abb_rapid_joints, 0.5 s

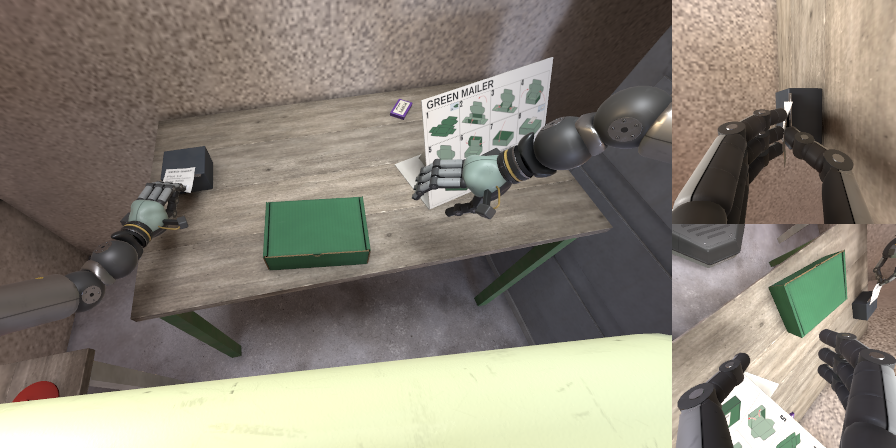R joints 97 77 -111 119 -45 11 64, 480 -253 1020, 22 54 -81, 30 76 58, 80, tips 0 -49 145, 23 48 147, 0 48 147, -23 48 146. L joints 51 63 -107 90 39 -14 76, 644 357 910, 94 -20 -29, -28 7 -96, 0, tips 0 8 144, 23 -6 146, 0 -7 147, -23 -6 146. Torso joints 829. Base. Head -6 58. Camera 122 -7 1540, 52 -5 -85, -10 -100 0
T_ROB_R: MoveAbsJ [97.0,77.3,-111.5,118.7,-44.7,10.7,63.9], vmax, fine, tool0;
T_ROB_R: g_MoveTo 79.6;
T_ROB_R: Set_thumb [0.0,-49.3,144.9];
T_ROB_R: Set_index [23.0,47.9,146.6];
T_ROB_R: Set_middle [0.0,47.9,146.8];
T_ROB_R: Set_ring [-23.0,47.9,146.4];
T_ROB_L: MoveAbsJ [50.9,62.6,-106.7,89.7,38.8,-13.9,75.7], vmax, fine, tool0;
T_ROB_L: g_MoveTo 0.0;
T_ROB_L: Set_thumb [0.0,8.4,144.2];
T_ROB_L: Set_index [23.0,-6.2,146.1];
T_ROB_L: Set_middle [0.0,-6.5,146.7];
T_ROB_L: Set_ring [-23.0,-6.0,146.0];
Set_torso [828.8];
Set_base [0.0,0.0,0.0];
Set_head [-5.7,58.3];

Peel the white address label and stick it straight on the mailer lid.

T_ROB_R: MoveAbsJ [97.0,77.2,-111.5,118.6,-44.7,10.8,63.9], vmax, fine, tool0;
T_ROB_R: g_MoveTo 80.1;
T_ROB_R: Set_index [23.0,47.8,146.5];
T_ROB_R: Set_middle [0.0,47.7,146.8];
T_ROB_R: Set_ring [-23.0,47.8,146.4];
T_ROB_L: MoveAbsJ [54.3,74.1,-103.9,109.7,33.4,-20.1,70.7], vmax, fine, tool0;
T_ROB_L: Set_thumb [0.0,6.5,143.2];
T_ROB_L: Set_index [23.0,-5.8,146.0];
T_ROB_L: Set_middle [0.0,-2.5,145.6];
T_ROB_L: Set_ring [-23.0,-6.3,145.8];
Set_base [0.2,0.2,0.0];
Set_head [-5.9,58.3];
